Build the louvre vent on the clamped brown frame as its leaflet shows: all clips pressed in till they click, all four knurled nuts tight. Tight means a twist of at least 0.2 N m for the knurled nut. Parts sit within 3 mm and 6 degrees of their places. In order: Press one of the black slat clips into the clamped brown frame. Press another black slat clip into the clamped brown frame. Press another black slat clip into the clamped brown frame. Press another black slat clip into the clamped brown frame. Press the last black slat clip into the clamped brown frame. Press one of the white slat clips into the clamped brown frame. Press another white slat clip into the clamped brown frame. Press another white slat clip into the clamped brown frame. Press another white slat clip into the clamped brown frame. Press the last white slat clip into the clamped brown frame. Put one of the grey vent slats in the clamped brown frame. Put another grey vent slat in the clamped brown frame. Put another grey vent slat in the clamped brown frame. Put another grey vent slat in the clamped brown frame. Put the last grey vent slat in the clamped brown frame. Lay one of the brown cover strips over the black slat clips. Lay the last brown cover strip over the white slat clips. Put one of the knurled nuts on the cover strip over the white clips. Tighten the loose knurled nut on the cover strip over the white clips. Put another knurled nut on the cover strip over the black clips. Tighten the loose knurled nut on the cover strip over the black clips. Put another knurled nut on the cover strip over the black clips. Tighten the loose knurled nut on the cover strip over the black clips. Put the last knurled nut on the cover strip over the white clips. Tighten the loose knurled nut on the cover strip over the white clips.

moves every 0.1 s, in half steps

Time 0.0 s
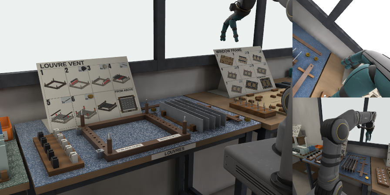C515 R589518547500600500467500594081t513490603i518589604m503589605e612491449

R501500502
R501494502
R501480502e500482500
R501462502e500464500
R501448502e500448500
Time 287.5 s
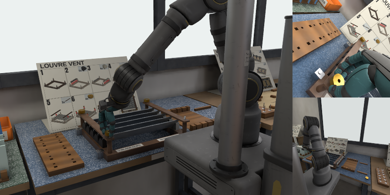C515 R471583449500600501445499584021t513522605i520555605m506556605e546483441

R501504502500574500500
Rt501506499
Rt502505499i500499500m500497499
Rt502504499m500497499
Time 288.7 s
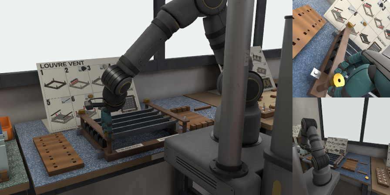C515 R471583449500600501469499595026t513519605i520558606m506559605e540486438

Rt500492500i500510500m500508500
Rt500492500i500510500m500508500
hold
hold
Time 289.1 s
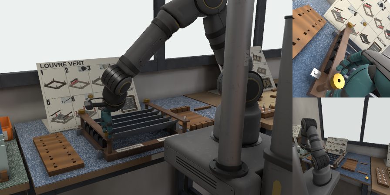C515 R471583449500600501469499595043t512511605i521568606m506567606e540486438

Rm499501500
hold
R488500515
R470498537498500501500
R462498550
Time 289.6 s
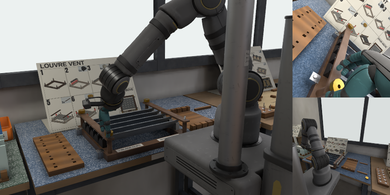C515 R468583452500600500469500595045t513510605i521568606m505568606e539486438

R469500547
R488500542
R506500542t499506500
R524500535t497507500
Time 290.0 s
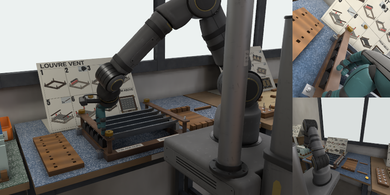C515 R465583458499600500469500595047t518508605i521568606m505568606e537487440

R536500524t495507500
R542500505t491505500
R539500486t490501500
R527502472t492496500
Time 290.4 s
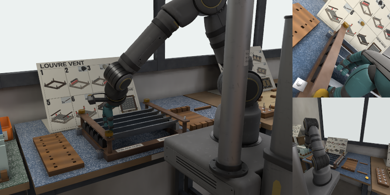C515 R471583459499600500469500595036t511519604i521568606m505568606e541485441

R513502469t495493500
R496502473t499491500
R481500479t502490500
R469500487t504491500
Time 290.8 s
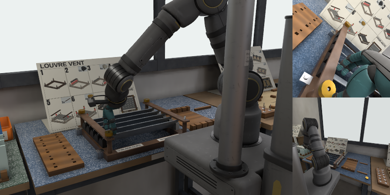C515 R471583455500600500469500595043t502512603i521568606m505568606e541485440

R462500497t508493501
R463500506t511498501
R471498517t515504502
R485498532t515510501
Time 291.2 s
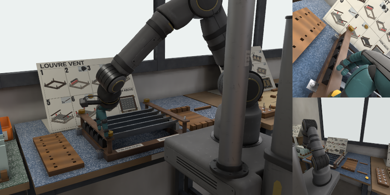C515 R465583455500600500468500595055t513500604i521568606m505568606e538487440

R505500540t509513500
R522500533t503512500
R533500521t499508500
R538500503t498505500
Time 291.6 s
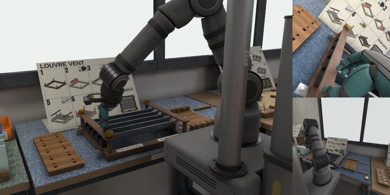C515 R468583460499600500469500595039t522516604i521568606m505568606e539486441

R538500484t496501500
R527500472t494497500
R515502468t492491501
R497502471t491485502
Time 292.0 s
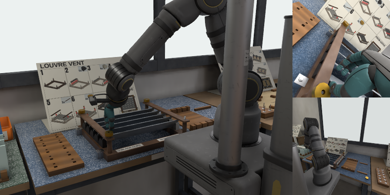C515 R472583458499600500470500595028t514527602i521568606m505568606e542485440

R482502474t493481502
R469502480t497477502
R461504488t503477502
R464502500t508481501
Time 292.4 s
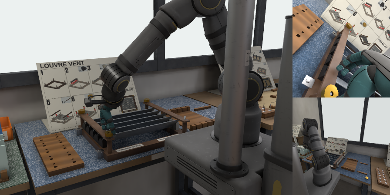C515 R468583455500600500468500595051t498504602i521568606m505568606e539486440

R469500511t515489502
R485500525t516500502
R503500537t513507501
R521500534t508511501
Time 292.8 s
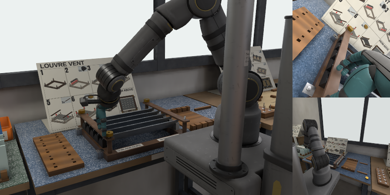C515 R466583458500600500469500595058t520497604i521568606m505568606e537487440

R533500524t502513500
R539500507t498513500
R538502489t493511500
R530502477
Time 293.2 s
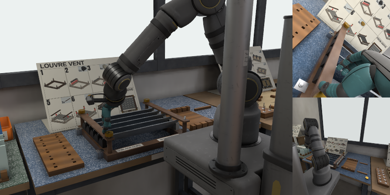C515 R470583459499600500470500595036t531519602i521568606m505568606e541485441

R519502470t486499502
R501502470t485490503
R486502476t485483503
R475504481t484478503
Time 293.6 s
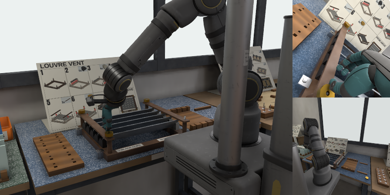C515 R470583456499600500470500595025t517530601i521568606m505568606e541486440

R468504488t484473502
R472504497t488469501
R480504506t493467501
R495504513t497467500
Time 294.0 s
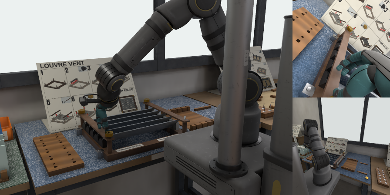C515 R465583457500600500469500595035t503520603i521568606m505568606e537487440

R509504520t500468499
R525506519t503470498
R537506511t504472497
R542506494t503476496
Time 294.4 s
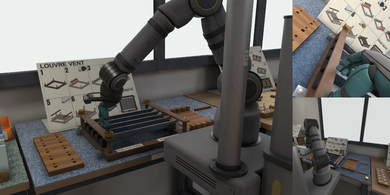C515 R467583461499600500470500595046t514509606i521568606m505568606e539486441

R541506475t499478495
R532506461t495480496
R515506454t496480496
R494502466
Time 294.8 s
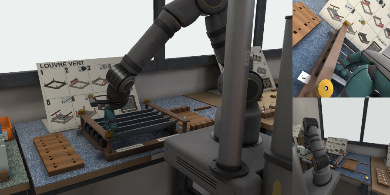C515 R472583457499600500469500595061t510494602i521568606m505568606e542485440

R478500481t502509502
R468498492t502515503
R462498501t501514503
R467498512t501511501
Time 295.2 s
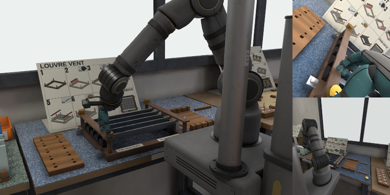C515 R467584454500600500469500595053t511502604i521568606m505568606e538487439

R476500526t502512500
R494500538t502513500
R512500543t500512499
R529500536
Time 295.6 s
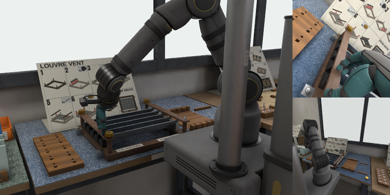C515 R466584459500600500469500595041t515514604i521568606m505568606e537487441

R539500522t496504500
R540500499t498498501
R534500479t498496501
R524500467t499495500
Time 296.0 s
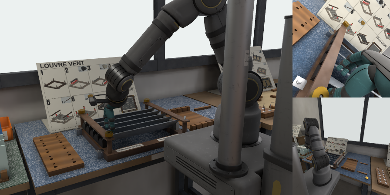C515 R472584459499600500469500595038t512518604i521568606m505568606e541485441

R509500463t500493500
R495500460t502491500
R485498460t503491500
R482496466t505493501
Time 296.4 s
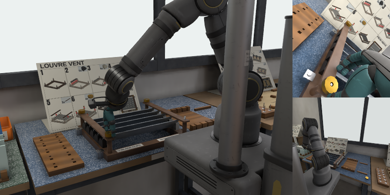C515 R471584453499600500469500595046t511509604i521568606m505568606e541485440

Rt506497501
Rt502502500
Rt500504500
hold
R501500502t499502500
R498500504
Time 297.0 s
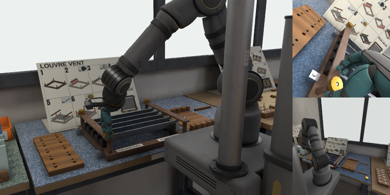C515 R470583451500600500469500595045t513510605i521568606m505568606e540486439

R482500520
R468500534
R468500539
R481500540
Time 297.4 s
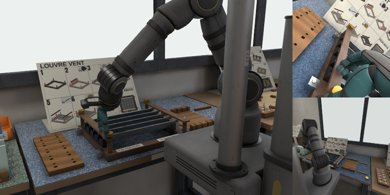C515 R466584454500600500469500595050t514505605i521568606m505568606e537487440

R500500539t499507500
R516498538t497509500
R529500529t495508500
R538500517t492508499
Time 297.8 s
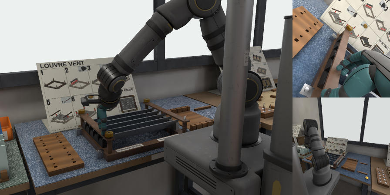C515 R466584459499600500469500595043t520512605i521568606m505568606e538487441

R541500496t490503499
R536500478t491499499
R519500468t494496500
R503500469t497493501
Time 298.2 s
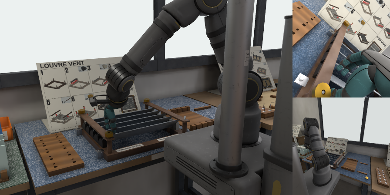C515 R472584457499600500469500595037t508518603i521568606m505568606e542485441

R486500476t501493501
R473500485t503494501
R462500494t506494501
R457500505t510497501
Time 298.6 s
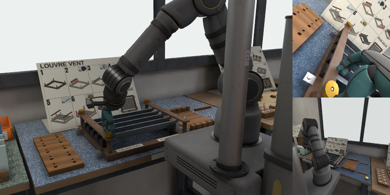C515 R470584454500600500469500595046t502509604i521568606m505568606e539486440

R465500519t513502501
R479498533t514509501
R502500542t509513500
R521498541t503513500
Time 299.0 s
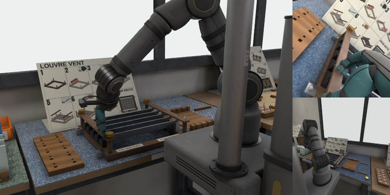C515 R465584457500600500469500595048t518507604i521568606m505568606e537488440

R533500528t499509500
R542500512t497505500
R538500489t496501500
R530500473t495498500
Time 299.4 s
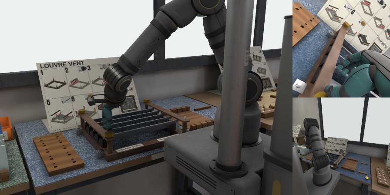C515 R470584461499600500469500595037t519518604i521568606m505568606e541485441

R516500463t494495500
R502500460t495491501
R489498459t499488501
R483494461t501488501
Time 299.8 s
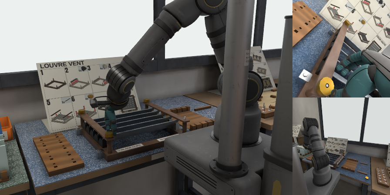C515 R472584455500600500469500595039t508516604i521568606m505568606e541485440

R485482467t505490501
R494472480t506495501
R500474490t502501500
Rt501504500
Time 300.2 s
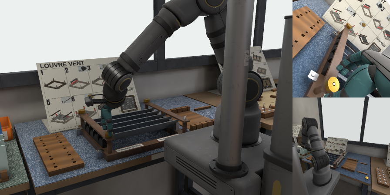C515 R470581450500600500469500595048t513507605i521568606m505568606e542485439

Rt500504500
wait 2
Ri499500500
Rt500498500i499504500m500495498
Rt500491501i497511501m499484489
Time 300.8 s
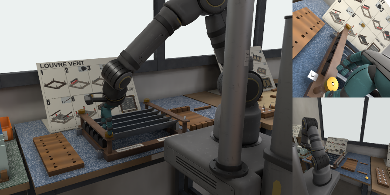C515 R470580450500600500469500595044t513511605i520569606m505567605e542485439

Rt499483500i495515500m499474474
Rt500482499i495516498m500476464
Ri495510497m501486470
Rt500494498i498505498m500495484
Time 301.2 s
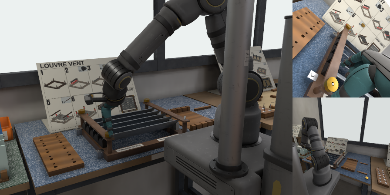C515 R471580450500600500469500595058t513492604i514587605m505538569e542485439

Ri499502499m501499493
hold
hold
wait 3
R503506501500496500500t500509501i499491500
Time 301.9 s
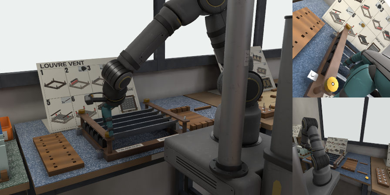C515 R471580450500600500469500595061t512489603i513589604m506537562e542485439

R503512501500492500500t500513497i499484492
R504516499499488498500t500515490i499484488
R504518499500486500500t500512487i500489488
R503524501t500510490i500497494
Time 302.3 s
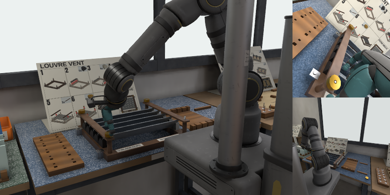C515 R471582450500600500464500593034t513506596i512570593m506537562e542485439

R503530501500494500500t500504495i501497498
R501526502t501503498i501495500
Rt501505499
R501504502i501495500
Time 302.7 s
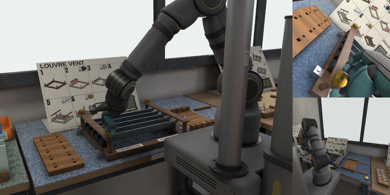C515 R471586449500600500461500592027t513512591i513565591m506537562e540486439

Rt500504500i500495500
Ri500495500
Rt500502500i500495500
Ri501495500
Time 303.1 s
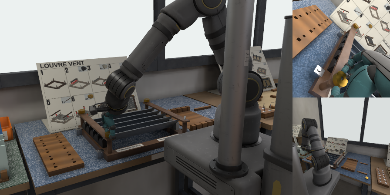C515 R471586449500600500461500592018t513517590i514559592m506537562e540486439

Rt501503500i501495500
Rt501504500i500500499
Rt501504500i500501500
Rt501504500
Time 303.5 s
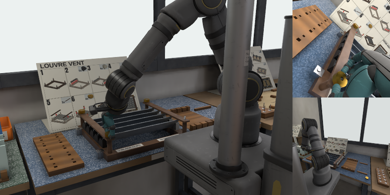C515 R471586449500600500461500592014t514521591i514558592m506537562e540486439

R501498502498504501500t500501500i500499500
R501498502498526501500t500505498i501492497m500500499
R501498502500554500500t501512495i503485493m500500497
R501500502500576500500t502518492i504482490
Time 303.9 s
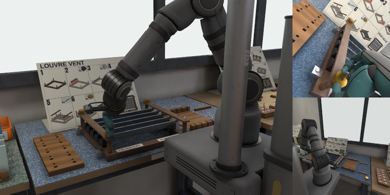C515 R471586449500600500478500597012t514522590i515556591m506537560e538487438

R500500500500584500500m500500497
R500500500500588500500t503519491i504482490m500500497
R500500500500588500500
R500500500500588500500m500500497
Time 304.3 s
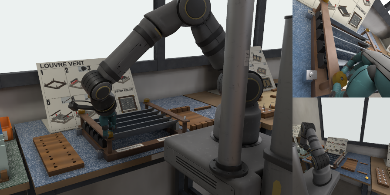C515 R471586449500600500527500596012t514522591i514556592m506537557e530492437

R500500500500584500500
R500500500500560500500
R501500502500534500500m500500498
hold
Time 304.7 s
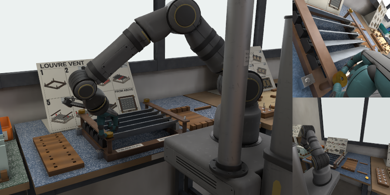C515 R471586449500600500556500583011t513523591i514557592m506537554e524497437

hold
Rm500501499
hold
R500500500500518500500
R500500500500550500500
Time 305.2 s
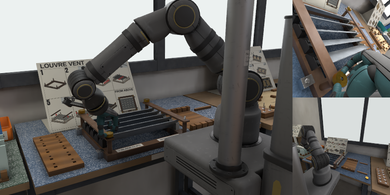C515 R471586449500600500560500580012t513523591i514557592m506538553e524497437

R500500500500562500500
R500500500500548500500
hold
hold
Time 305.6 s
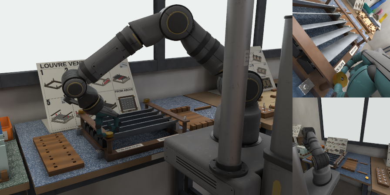C515 R471586449500600501578499563012t511523591i515557592m506538553e520501438

hold
R500500500498502501500
hold
R500500500498506501500
R500500500498534501500
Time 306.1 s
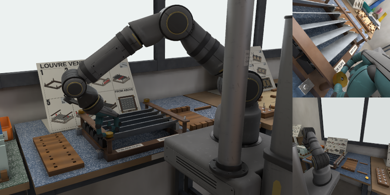C515 R471586449500600500578500562012t511523591i515557592m506538553e520501438

R500500500500562500500
R500500500500558500500
R500500500500538500500t507518491
hold
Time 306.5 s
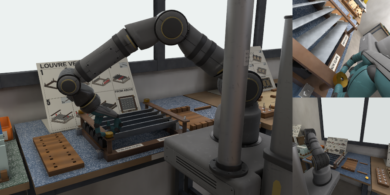C515 R471586450501600500592499539012t510523591i515557592m506538553e517504439

hold
hold
R500500500499534503500
R500500500499562503500e489514502
